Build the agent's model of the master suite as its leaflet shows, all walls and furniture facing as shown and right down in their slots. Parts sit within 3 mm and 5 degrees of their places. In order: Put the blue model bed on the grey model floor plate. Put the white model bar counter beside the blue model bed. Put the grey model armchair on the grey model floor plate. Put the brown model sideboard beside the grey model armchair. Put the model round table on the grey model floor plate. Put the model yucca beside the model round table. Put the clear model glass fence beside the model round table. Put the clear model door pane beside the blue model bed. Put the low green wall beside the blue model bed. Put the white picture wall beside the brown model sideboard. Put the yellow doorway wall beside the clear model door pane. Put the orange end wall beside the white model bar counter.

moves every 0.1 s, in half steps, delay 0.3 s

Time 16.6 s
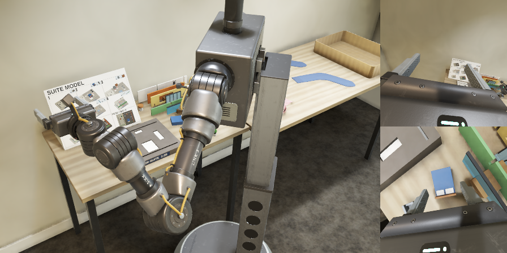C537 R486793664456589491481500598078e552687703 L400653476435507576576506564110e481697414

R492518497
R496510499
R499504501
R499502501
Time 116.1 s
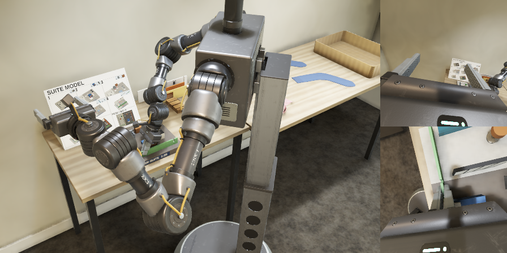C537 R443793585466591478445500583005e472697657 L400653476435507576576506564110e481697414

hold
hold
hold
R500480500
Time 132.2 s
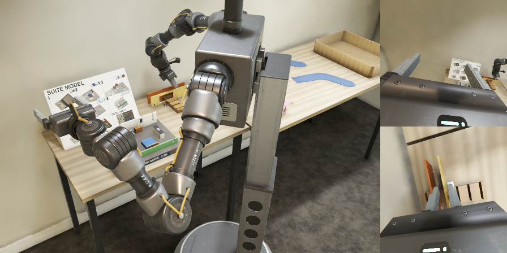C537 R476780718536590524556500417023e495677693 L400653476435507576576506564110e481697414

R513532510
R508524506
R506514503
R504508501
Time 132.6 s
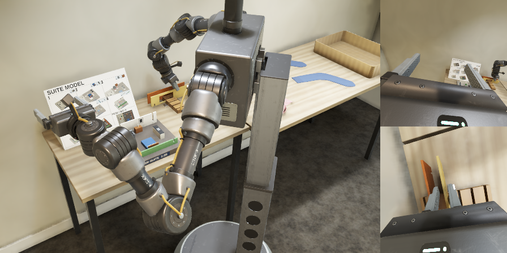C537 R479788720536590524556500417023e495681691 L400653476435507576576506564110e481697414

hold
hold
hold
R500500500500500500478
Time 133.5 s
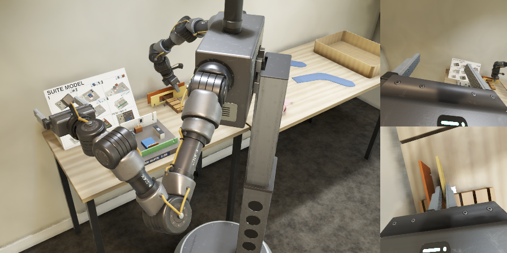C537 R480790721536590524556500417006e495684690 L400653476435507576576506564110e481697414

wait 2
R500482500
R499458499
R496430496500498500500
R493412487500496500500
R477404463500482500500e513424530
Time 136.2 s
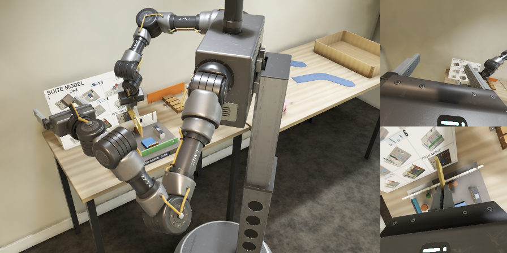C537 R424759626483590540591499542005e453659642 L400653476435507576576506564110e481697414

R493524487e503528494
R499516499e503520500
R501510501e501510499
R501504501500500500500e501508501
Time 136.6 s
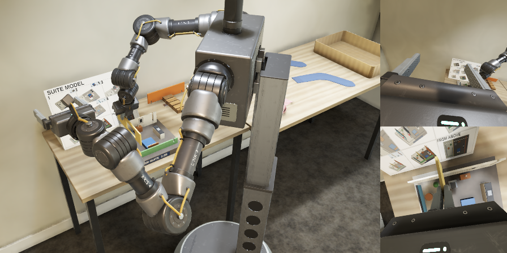C537 R418765616477590536584500555005e452662633 L400653476435507576576506564110e481697414

Re500502500
hold
hold
R500500500
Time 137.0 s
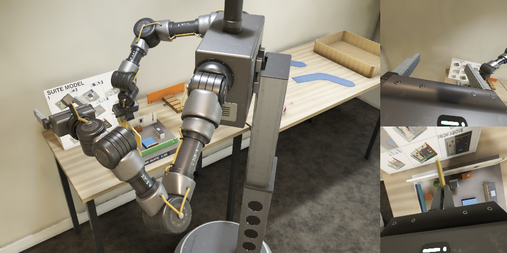C537 R418767615476590536583500555005e452665633 L400653476435507576576506564110e481697414

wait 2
R499502499
R499504499
R499508499
R500512500
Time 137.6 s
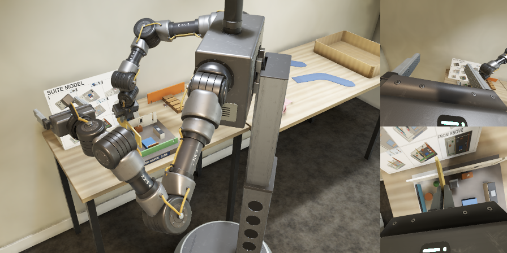C537 R418767615476590536583500555005e452665633 L400653476435507576576506564110e481697414

R500516500
R500518500
R500518500
R500520500
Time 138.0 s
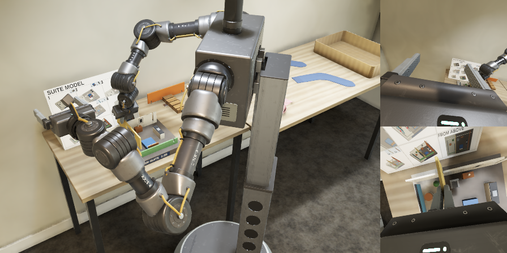C537 R418769615476590536583500555005e452666633 L400653476435507576576506564110e481697414

R500524500500498500500
R501526499
R501526499
R500526500
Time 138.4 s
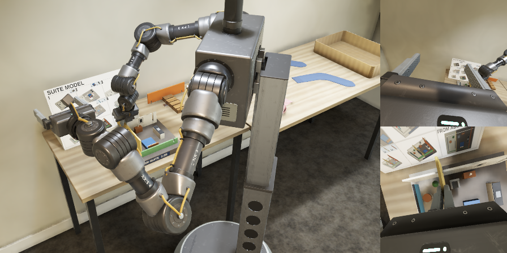C537 R418773615476590536583500555005e452669632 L400653476435507576576506564110e481697414

R501524501
R501522501
R500516500
R500512500
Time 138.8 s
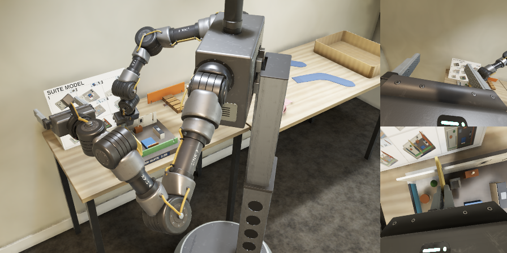C537 R418778615476590536583500556005e453673630 L400653476435507576576506564110e481697414

R499504499500504500500e504516499
R499504499500506500500e506520500
R499504499e504516499
R499506501
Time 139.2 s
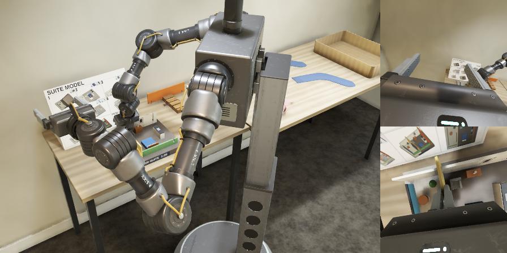C537 R418781615476590536583500556005e454676630 L400653476435507576576506564110e481697414

R500506500501500501500
R500508500500498500500
R500510500501498501500
R501512501
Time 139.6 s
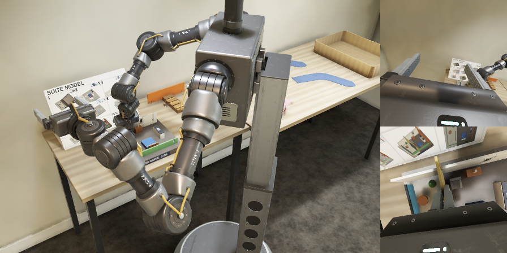C537 R418782615477590536584500554005e455679630 L400653476435507576576506564110e481697414

R501512501
R501512501
R500508500
hold
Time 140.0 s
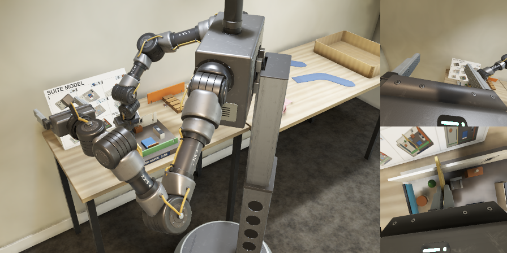C537 R418784615476590536583500555005e455680630 L400653476435507576576506564110e481697414

hold
hold
R500504500499498499510
hold
hold
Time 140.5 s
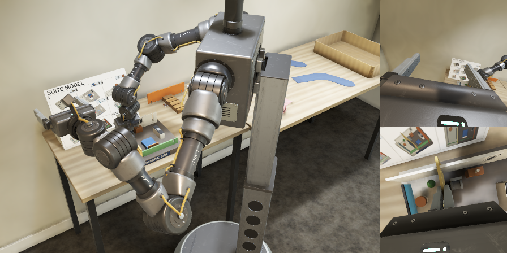C537 R418785615476590537583500555005e455681629 L400653476435507576576506564110e481697414

hold
R500498500
hold
hold
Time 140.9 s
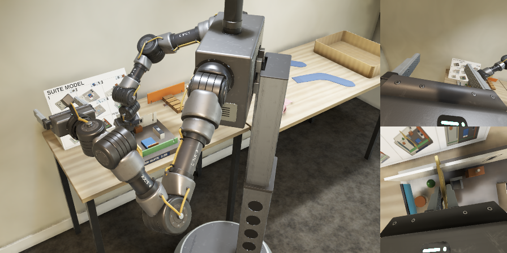C537 R418786615476590536583499556015e455681629 L400653476435507576576506564110e481697414

hold
R500480500
R500458503
R503434511500492500500
R511426528500484500500
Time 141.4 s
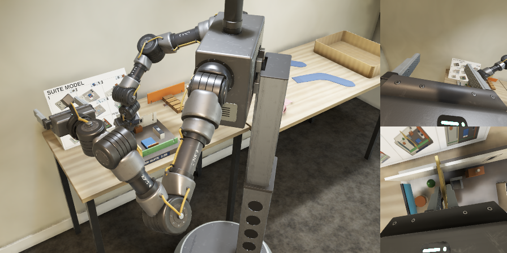C537 R418785615476590536583499556015e455681629 L400653476435507576576506564110e481697414

R525442565500472500500
R541470603499464499503
R552492629499456499500e567474668
R557500633499450499504e598490682
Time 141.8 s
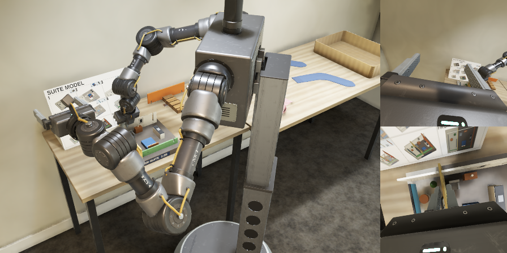C537 R418775617474590535580500560015e454673636 L400653476436507576576506564110e481697414

R555502632499444499500e629502682
R554502627499442499500e650500670
R554500627499440501500e670502650
R554500627499438501503e670490624
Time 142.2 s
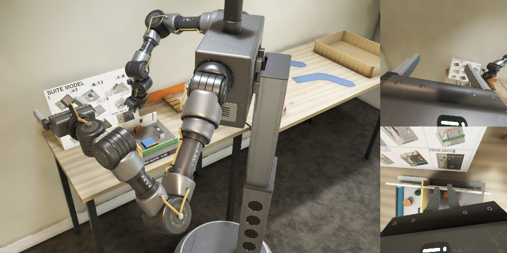C537 R427771639466590526560499580019e465667666 L400653476436507576576506564110e481697414

R554500627499438501500e663492595
R554500630499438501500e646488569
R555500629500438500500e622486548
R555500629500440500500e600490532
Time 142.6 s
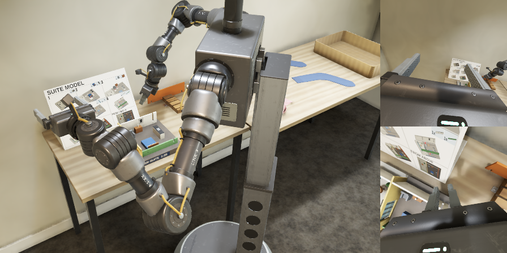C537 R437771664460591511524499597022e495666696 L400653476436507576576506564110e481697414

R557502627500446500500
R554504624500452500500
R547510612500458500500
R537518593500464500500
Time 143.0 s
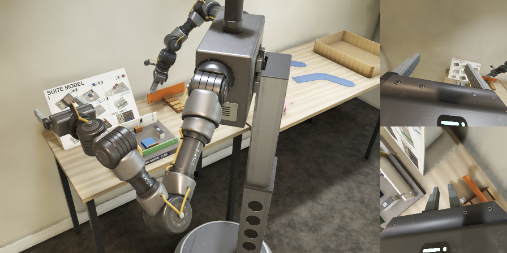C537 R448771689459591493483499599022e519664707 L400653476436507576576506564110e481697414

R524528566499470499500
R510534541501474499500
R499534518501484499500
R496528504
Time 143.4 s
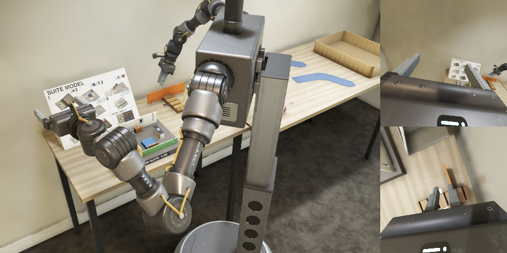C537 R457773712463591481455500589022e525664708 L400653476435507576576506564110e481697414

R496518499500500500500
R497510497
hold
hold
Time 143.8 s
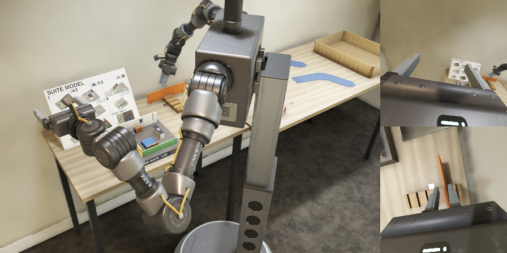C537 R458779717466591477444500583022e519669706 L400653476435507576576506564110e481697414

hold
R494514497
R492530494
R487540490
R486540489
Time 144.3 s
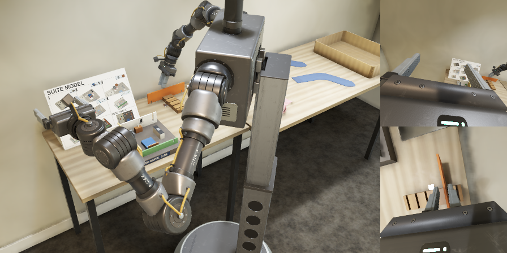C537 R457780717466591477444500583022e518671705 L400653476435507576576506564110e481697414

R486534492
R492524494
R496514496
R497508497
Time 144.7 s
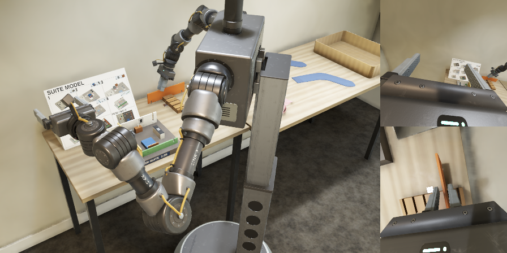C537 R455787715466591477444500583022e515676703 L400653476435507576576506564110e481697414

hold
hold
hold
R500500500500500500478
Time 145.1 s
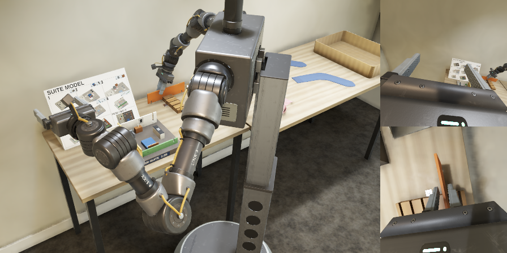C537 R454791714466591477445500583022e512680701 L400653476435507576576506564110e481697414

hold
hold
hold
hold
hold
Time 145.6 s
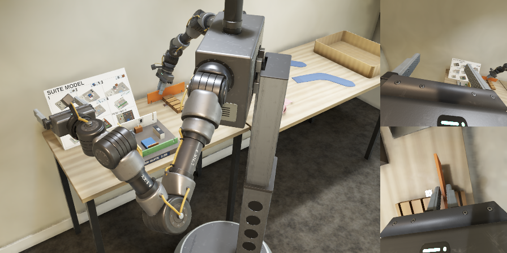C537 R454791714466591477445500583008e512680701 L400653476435507576576506564110e481697414

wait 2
R500480500
R500458500500502500500
R501436493500508500500
R501428482500516500500
R500432466500526500500
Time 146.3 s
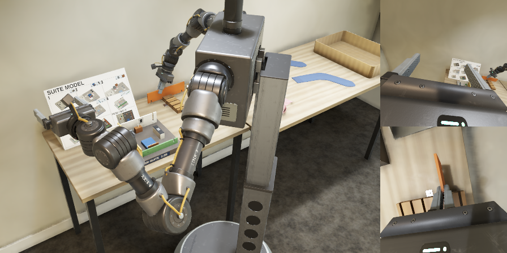C537 R453789714466591477445500583006e513679701 L400653476435507576576506564110e481697414

R500446455500534500500
R497462443500540500500
R499472436499540499500
R497480429497540500500
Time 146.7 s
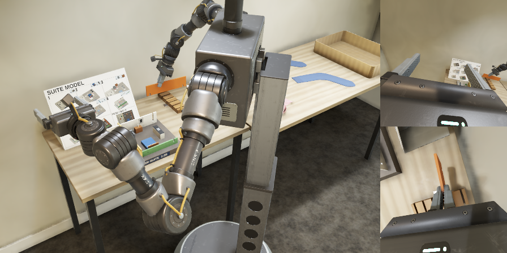C537 R454776710463591482456500590006e520668707 L400653476435507576576506564110e481697414

R500484426499540501500
R501490428500540500500
R501492434500540500500
R501494436500540500500
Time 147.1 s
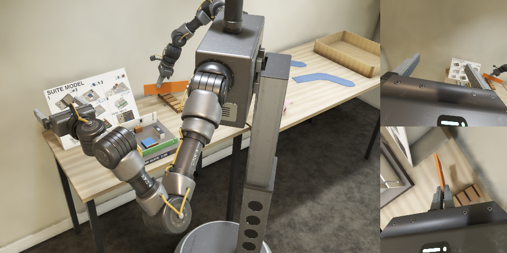C537 R453771697459591493482500598006e527664709 L400653476435507576576506564110e481697414

R500494438500540500500
R500494438500540500500
R501494439499540499500
R503494438499542499500
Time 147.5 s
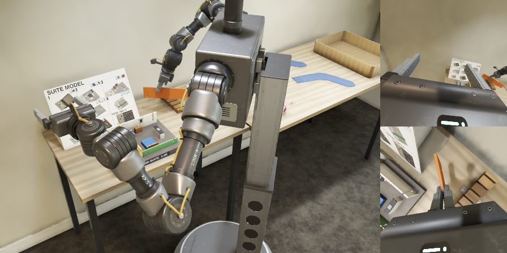C537 R454769684459591504510500599006e526666708 L400653476435507576576506564110e481697414

R501494436500542497500
R503496435501542499500
R503494432501540499500
R503494421500540500500
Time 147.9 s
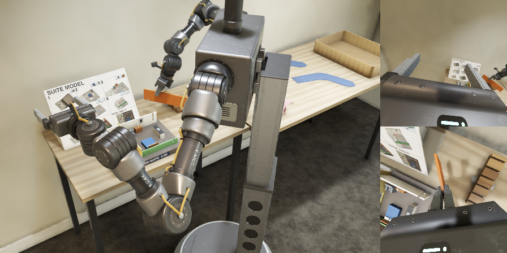C537 R454768672461591515537501593006e517669705 L400653476435507576576506564110e481697414

R503492409500538500500e356508410
R504494408501538499500e342492387
R501494417503536497500e349478371
R503500435503534497500e381476384
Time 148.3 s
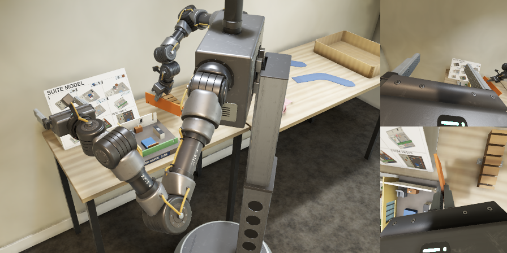C537 R455767658466591524561501580006e498673696 L400653476435507576576506564110e481697414

R504502453501530499500e418480407
R504504473501522499500e450488436
R504506487500516497500e470488459
R501508496e483488477
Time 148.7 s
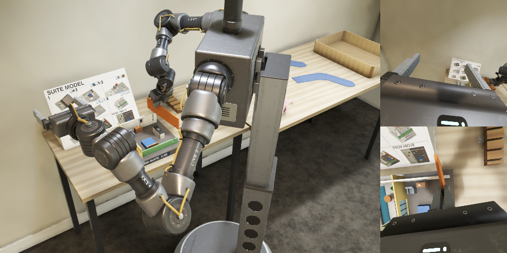C537 R456766642473591532577501564006e472671674 L400653476435507576576506564110e481697414

R501506499499504499500e490488487
R501504499
hold
hold
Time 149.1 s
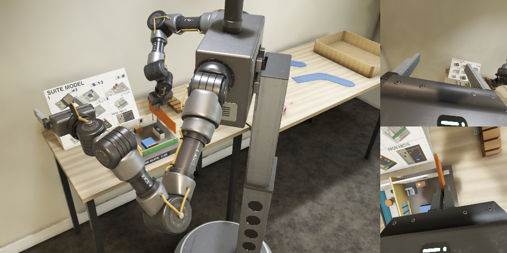C537 R456767640477591534583500556006e464668664 L400653476435507576576506564110e481697414

hold
hold
hold
hold
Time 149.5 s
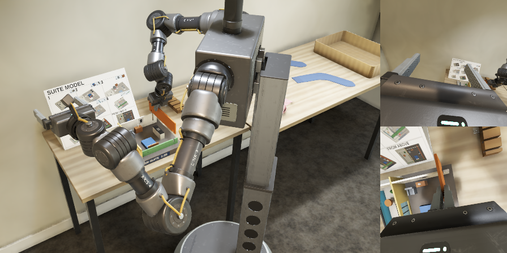C537 R456767640477591534583500556006e464668663 L400653476435507576576506564110e481697414

R501502499501502501500
R503504500e492496489
R503510500e493498490
R500512500
R500516500
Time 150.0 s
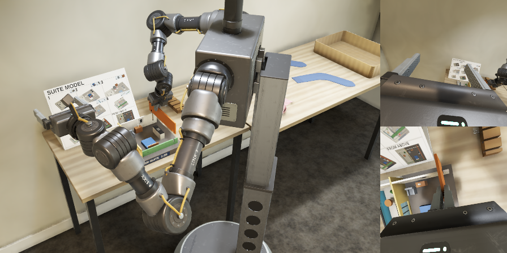C537 R456768640477591534583500555006e464668663 L400653476435507576576506564110e481697414

R500518500
R501520501
R501520501
R500522500
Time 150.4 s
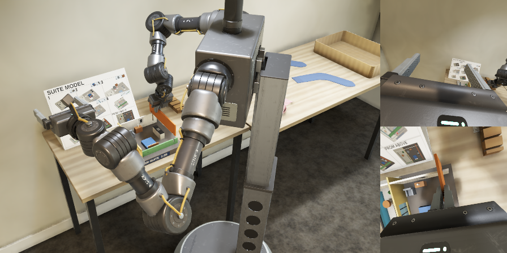C537 R456770640477591535584500555006e463669662 L400653476435507576576506564110e481697414

R500526500
R500528500
R501526501
R500524500
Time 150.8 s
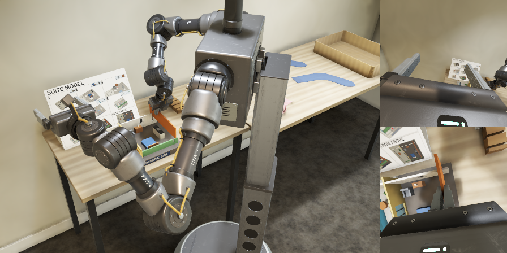C537 R456774640477591535583500555006e464672662 L400653476435507576576506564110e481697414

R500520500
R500516500
R501510499
R501506499500502500500
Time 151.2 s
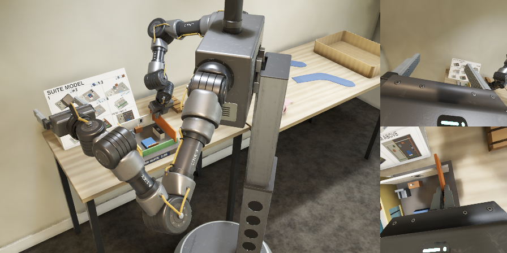C537 R456780640477591535583500555006e465676662 L400653476435507576576506564110e481697414

R499504499500504500500
R499504499
R499504499
R500506500
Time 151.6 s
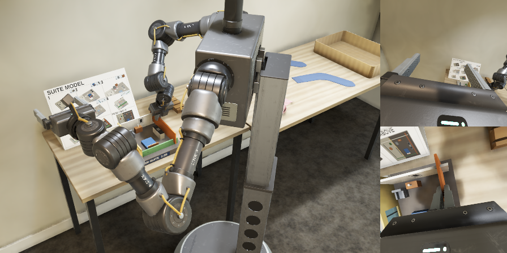C537 R456782640477591535584500555006e465678661 L400653476435507576576506564110e481697414

R500508500499500501500
R500508500499498501500
R501510501e508512506
R501512501e508514506
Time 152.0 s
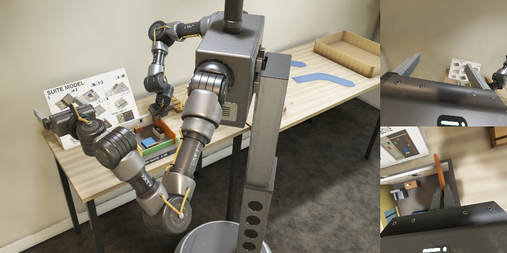C537 R456783639478591535584500554006e465679661 L400653476435507576576506564110e481697414

R501512501
R500508500
hold
hold
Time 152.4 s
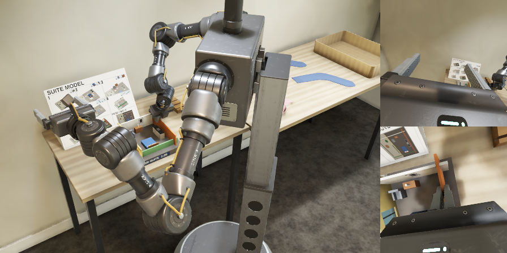C537 R457785640477591534584500555006e467681662 L400653476435507576576506564110e481697414

hold
R500504500500500500510
hold
hold
hold
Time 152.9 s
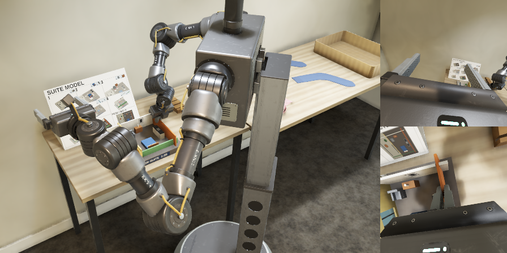C537 R457785640477591534584500555006e467681662 L400653476435507576576506564110e481697414

hold
hold
R500484500
R500464500500500500540
R500440500500500500540
